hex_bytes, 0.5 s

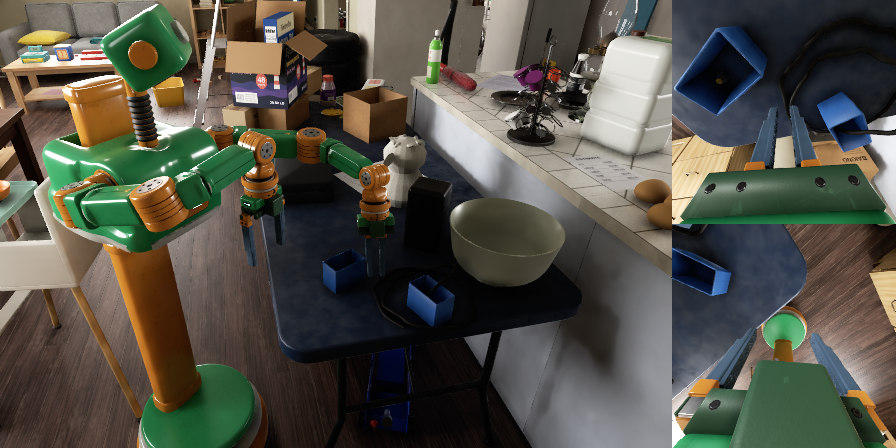R -147 551 789, 0 100 0, -54 0 -84, 80. L 94 668 866, 4 97 -23, 100 -3 6, 17. Camera 743, 0 53 85, 100 0 0

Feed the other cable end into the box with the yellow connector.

8008008008008008000008D47BCA2F7EF84B79AC93
